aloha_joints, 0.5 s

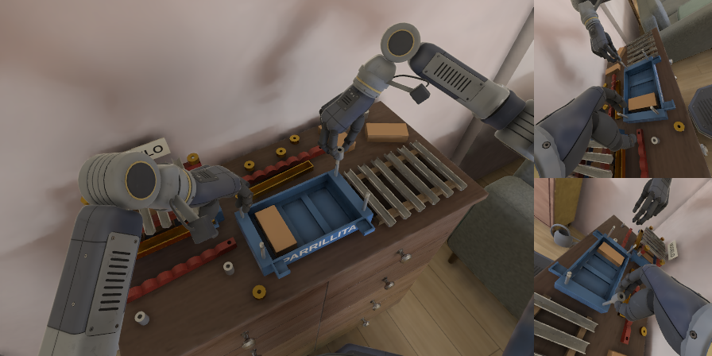R joints 46 61 -63 89 87 -90 -49, 477 -146 1053, 0 0 -100, 10 100 0, 10, tips 15 34 124, 24 61 126, 5 58 124, -10 42 57, -22 41 51. L joints 57 71 -70 104 94 -81 -30, 434 149 1094, 0 0 -100, -28 96 0, 56, tips 15 -11 125, 24 -82 125, 6 -82 126, -10 -40 66, -21 -39 59. Torso joints 666. Base. Camera 115 224 1588, 56 -28 -78, -53 -85 -7
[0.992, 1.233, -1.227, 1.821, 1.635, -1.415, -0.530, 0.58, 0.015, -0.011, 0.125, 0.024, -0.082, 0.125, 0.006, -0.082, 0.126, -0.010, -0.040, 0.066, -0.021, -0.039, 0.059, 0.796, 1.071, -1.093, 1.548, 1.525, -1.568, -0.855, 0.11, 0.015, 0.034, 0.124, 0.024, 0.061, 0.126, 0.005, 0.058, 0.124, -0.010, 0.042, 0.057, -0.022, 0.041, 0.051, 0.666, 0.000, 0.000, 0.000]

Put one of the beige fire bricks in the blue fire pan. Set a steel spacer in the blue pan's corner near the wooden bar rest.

[0.993, 1.232, -1.227, 1.822, 1.635, -1.414, -0.529, 0.58, 0.015, -0.011, 0.125, 0.024, -0.082, 0.125, 0.006, -0.082, 0.126, -0.010, -0.040, 0.066, -0.021, -0.039, 0.059, 0.797, 1.048, -1.079, 1.499, 1.558, -1.572, -0.894, 0.00, 0.018, 0.049, 0.119, 0.022, 0.049, 0.122, 0.005, 0.054, 0.123, -0.010, 0.042, 0.056, -0.021, 0.042, 0.051, 0.666, 0.000, 0.000, 0.000]
